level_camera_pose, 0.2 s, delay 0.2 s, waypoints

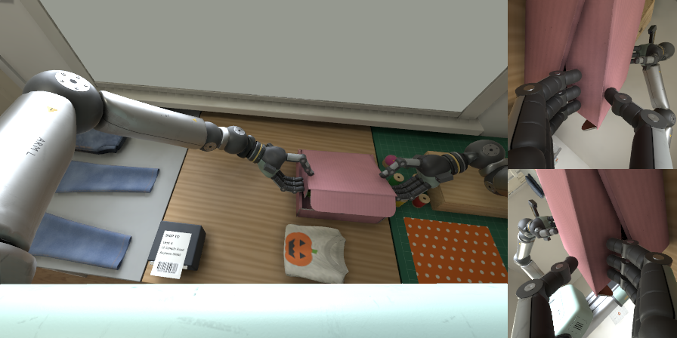R 386 578 323, -91 40 -13, 41 77 -49, 37, tips 0 -28 145, 23 26 147, 0 26 147, -23 27 146. L 146 585 343, 87 42 -27, 49 -82 30, 30, tips 0 25 144, 23 -22 146, 0 -23 146, -23 -22 146. Base. Head 0 57. Camera 703, 0 84 54, 100 0 0
R596645331409540487541577451037t500500500i500500500m500500500r500500500 L536646336587542473549418530030t500500500i500500500m500500500r500500500 B500500500 E500500

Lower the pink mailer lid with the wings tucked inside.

R601637330409540487541577450038i500501500m500501500r500499500 L537647336587542474548418530026t500499500i500501500m500501500 B499501500
